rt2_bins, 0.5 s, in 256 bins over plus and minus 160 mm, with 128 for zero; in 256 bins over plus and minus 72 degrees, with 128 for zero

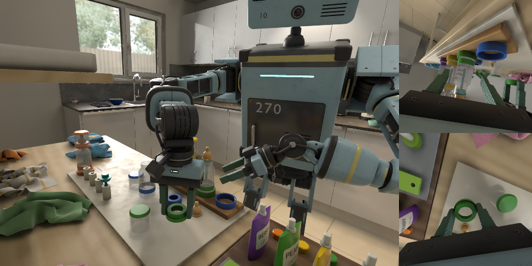R 565 -126 85, 2 1 -100, 35 -94 0, 49. L 351 -101 101, 29 -81 -50, 94 33 1, 72. Base. Camera 907 128 380, -83 -49 -25, -51 86 3

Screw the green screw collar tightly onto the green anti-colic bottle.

0 60 117 185 128 128 157 152 139 93 113 128 128 128 88 128 128 128
